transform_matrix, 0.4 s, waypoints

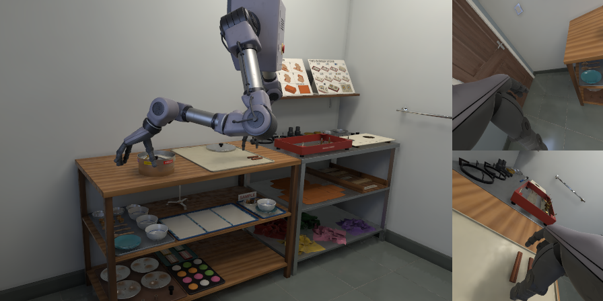R 117 -680 70, -1 -3 -100, -80 -61 2, 56, tips 15 -2 125, 25 95 126, 5 44 74, -11 40 66, -27 38 59. L 353 346 232, 0 0 -100, -100 0 0, 96, tips 15 12 123, 26 -105 124, 5 -106 125, -16 -106 122, -40 -102 103. Base. Camera -214 1490 593, 21 -95 -24, -97 -22 3
right matrix: 0.606 -0.795 -0.012 0.117 -0.795 -0.605 -0.025 -0.680 0.013 0.025 -1.000 0.070; gripper: 0.056; thumb: 0.015 -0.002 0.125; index: 0.025 0.095 0.126; middle: 0.005 0.044 0.074; ring: -0.011 0.040 0.066; little: -0.027 0.038 0.059
left matrix: 0.000 -1.000 0.000 0.353 -1.000 0.000 0.000 0.346 0.000 0.000 -1.000 0.232; gripper: 0.096; thumb: 0.015 0.012 0.123; index: 0.026 -0.105 0.124; middle: 0.005 -0.106 0.125; ring: -0.016 -0.106 0.122; little: -0.040 -0.102 0.103
base: 0.000 0.000 0.000

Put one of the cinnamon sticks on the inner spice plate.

right matrix: 0.633 -0.774 -0.011 0.099 -0.774 -0.633 -0.013 -0.686 0.004 0.017 -1.000 0.044; gripper: 0.057; thumb: 0.015 -0.003 0.124; ring: -0.012 0.040 0.065
